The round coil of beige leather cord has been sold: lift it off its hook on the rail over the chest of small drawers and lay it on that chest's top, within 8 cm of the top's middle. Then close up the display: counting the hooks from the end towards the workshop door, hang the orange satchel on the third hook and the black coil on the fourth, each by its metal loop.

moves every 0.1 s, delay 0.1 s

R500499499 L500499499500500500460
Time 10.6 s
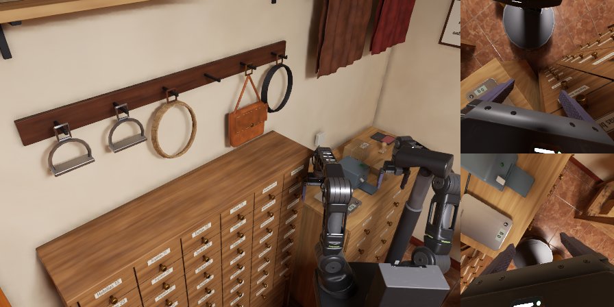C534 R706793604500600500600500495110e715719520 L606793581500600500400500505110e599709498

L503498499500504499460
L507495498500509498460
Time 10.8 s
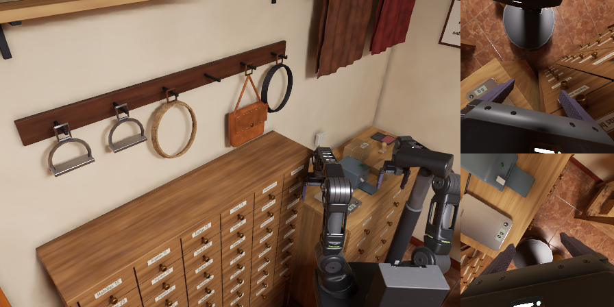C534 R706793604500600500600500495110e715719520 L606793581500600500400500506110e599709498

L510493497500513497460
L513491497500516497460
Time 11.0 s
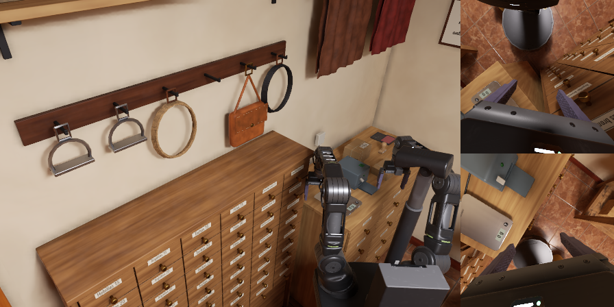C534 R706793604500600500600500495110e715720520 L608792581502600500401502514093e597709498

L514490497501518497460
L513489497502518497464
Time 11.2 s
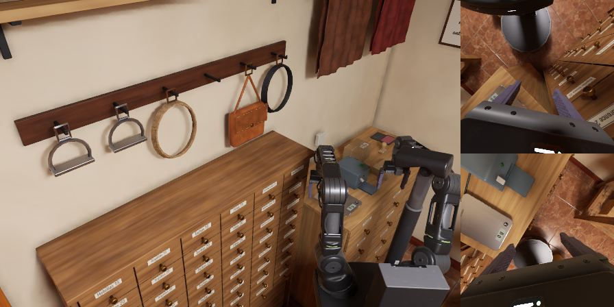C534 R706793604500600500600500495110e715720520 L612789580505600500405505530071e594709498

L511488496503518497500
L510487496504518498500
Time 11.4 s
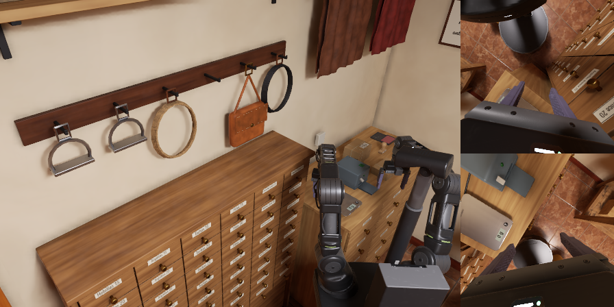C534 R706793604500600500600500495110e715720520 L614788580506600501409506540057e592709498

L509486496505518499500
L508485496506517500500
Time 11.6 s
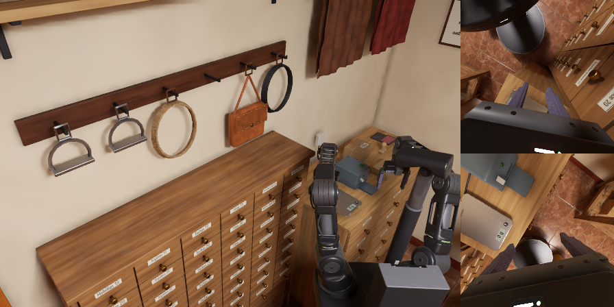C534 R706793604500600500600500495110e715720520 L616785579508600503415505553044e587710497

L505483495507517501500e454516507
L502482495508516502500e459517505
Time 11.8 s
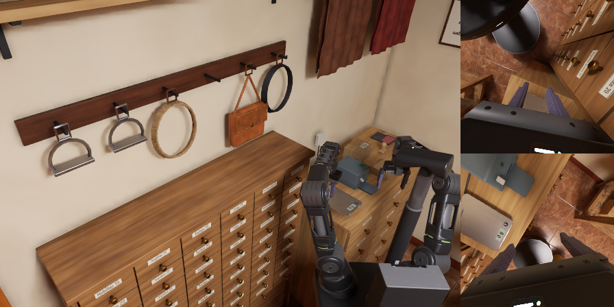C534 R706793604500600500600500495110e715720520 L618781579508599507423502564044e578712497

L498479496510514502500e473511495
L496477495512513503500e484506485
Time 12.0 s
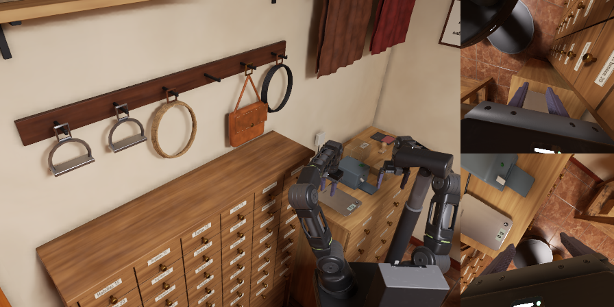C534 R706793605500600500600500495110e715720520 L618777578508599513431496573044e568716498

L493475494513512505500e488504479
L490473494514510506500e489504476
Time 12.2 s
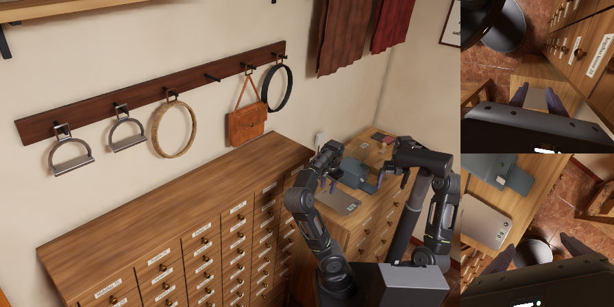C534 R706793604500600500600500495110e715720520 L616772577507597522438487578044e564718495

L486471494515508507500e491505472
L481469493516505508500e492506470
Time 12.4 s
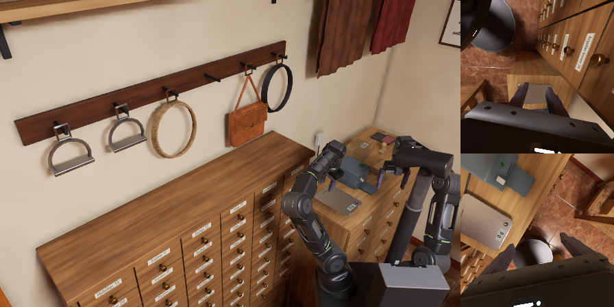C534 R706793604500600500600500495110e715720520 L614766576504595532445476580044e561719490

L477467493516503509500e494506468
L474467493516501510500e496506467
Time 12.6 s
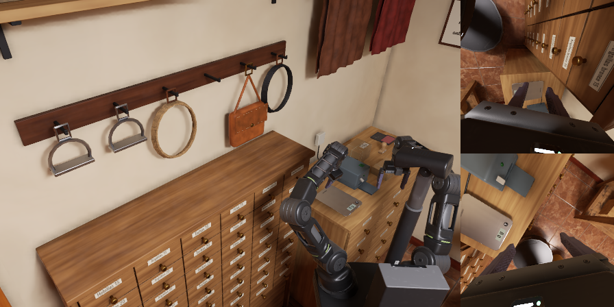C534 R706793604500600500600500495110e715720520 L609759575500590543450462578044e559720483

L472467492515499510500e499507467
L469466492515497510500e501507468
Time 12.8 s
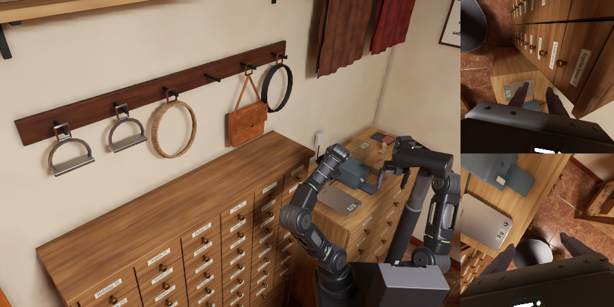C534 R706793604500600500600500495110e715720520 L603752573493584554453450573044e558722476

L466466492514495511500e503507470
L465466491513493511500e508506469
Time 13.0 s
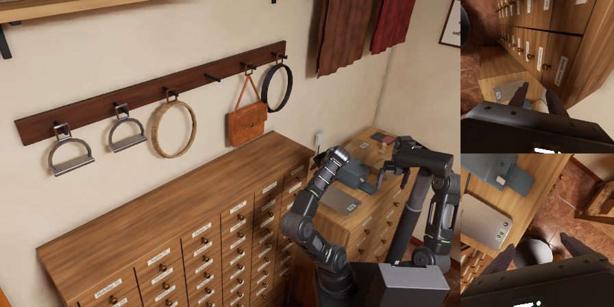C534 R706793604500600500600500495110e715720521 L594742571483575564456436563044e559724465

L463466491513492511500e515505467
L462466490512492512500e521504466
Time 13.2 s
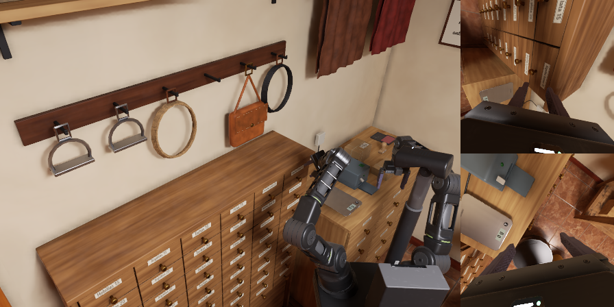C534 R706793604500600500600500495110e715720521 L585735570473566570459427554044e562726458

L461466490511491513500e527503467
L461466490511490513500e531502469
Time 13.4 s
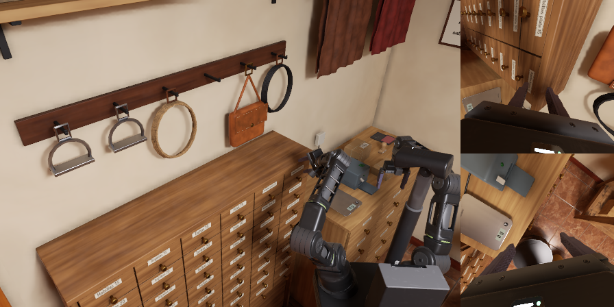C534 R706793604500600500600500495110e715720521 L579730568466560573462421547044e564726454

L460467489510490512500e536501472
L460467489509490512500e532501479
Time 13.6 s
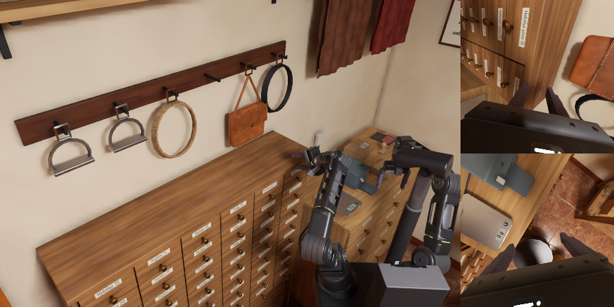C534 R706793604500600500600500495110e715720521 L570722566455550574466414538044e571727447

L459467489508489513500
L458467489508488513500
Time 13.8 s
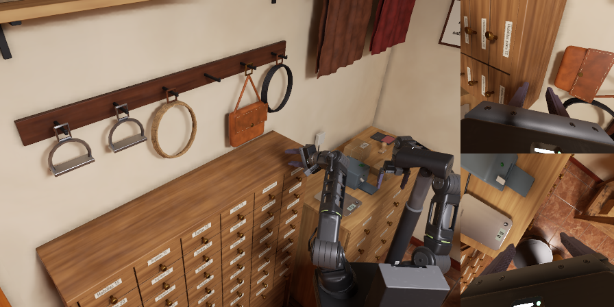C534 R706793604500600500600500495110e715720521 L561715564445541573472409530044e578727442

L458468488507488513500
L458468488506487513500
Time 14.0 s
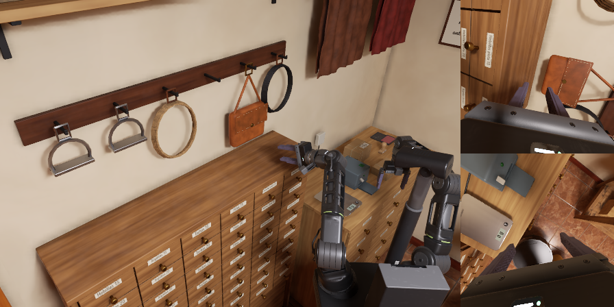C534 R706793604500600500600500495110e715720520 L552708561435531569479405523044e582727441

L459467487506487513500
L459468487505487514500
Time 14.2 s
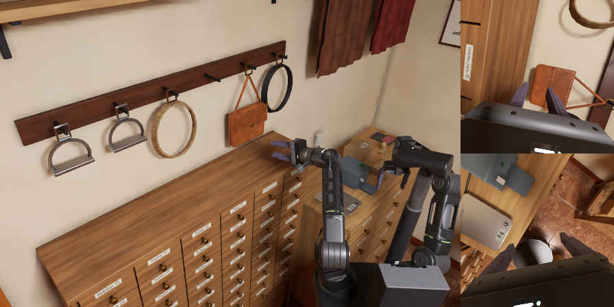C534 R706793604500600500600500495110e715720520 L543701559426522564486402517044e584726441

L458468487504487514500
L458468487503487513500
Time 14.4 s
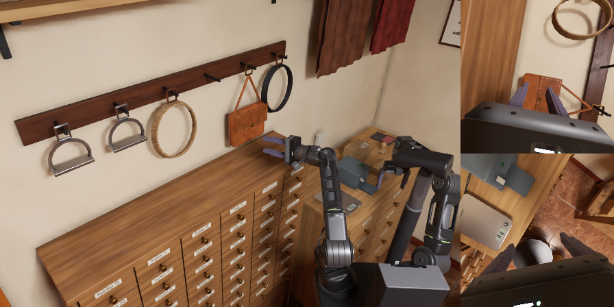C534 R706793604500600500600500495110e715720520 L533694556418511557495401513044e587725442

L459468487502486513500
L459468486502486513500
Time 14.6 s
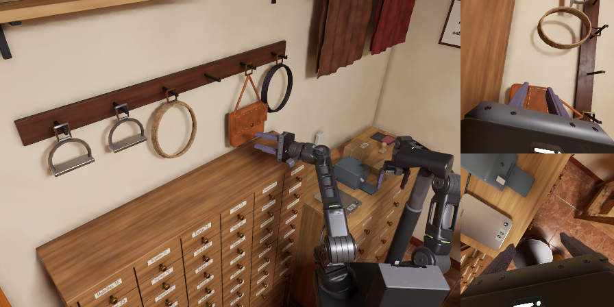C534 R706793604500600500600500495110e715720520 L524687553413503548503401511044e589723444

L459469487501486513500
L459469487500486513500
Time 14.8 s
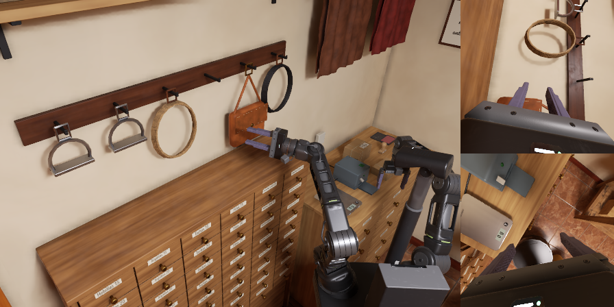C534 R706793604500600500600500495110e715720520 L515680550408494539512401511044e591720447

L459469487499486513500
L459469486499486512500
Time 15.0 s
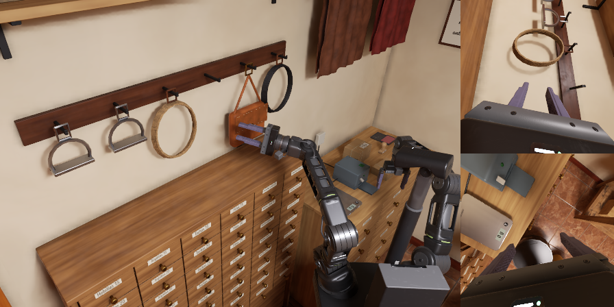C534 R706793604500600500600500495110e715720520 L506673548406485529520403514044e592717452

L460469487498485512500
L460469487497485512500
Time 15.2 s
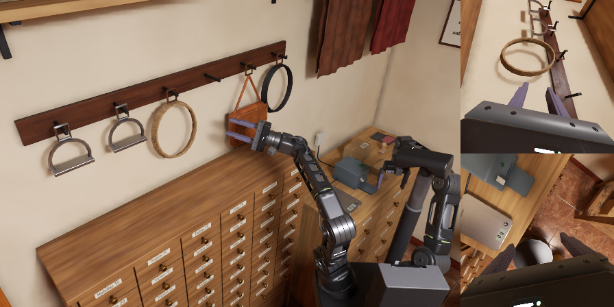C534 R706793604500600500600500495110e715720520 L495664544405475516528406519044e590714461

L465473488497487510500
L471478490497490508500
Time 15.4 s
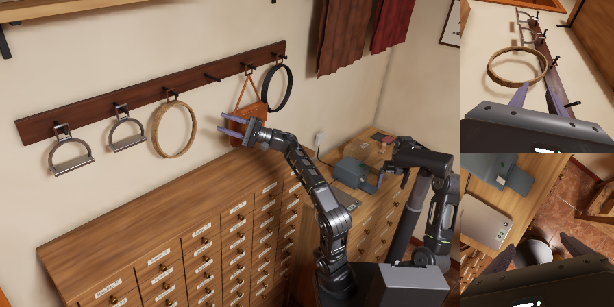C534 R706793604500600500600500495110e715720520 L488660542405469509532408524044e589713465

L482485493498493506500
hold
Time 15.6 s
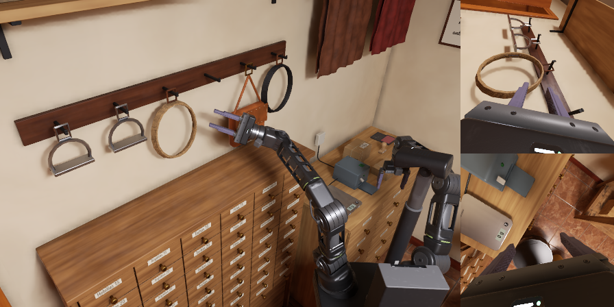C534 R706793604500600500600500495110e715720520 L482655541406465504535411528044e586712470

L500498498
hold
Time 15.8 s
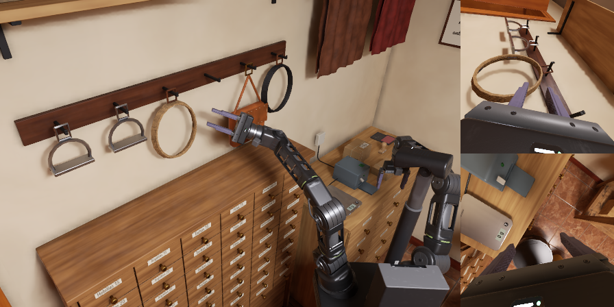C534 R706793604500600500600500495110e715720520 L482655540407463502536411529044e586711472

hold
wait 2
L501499497
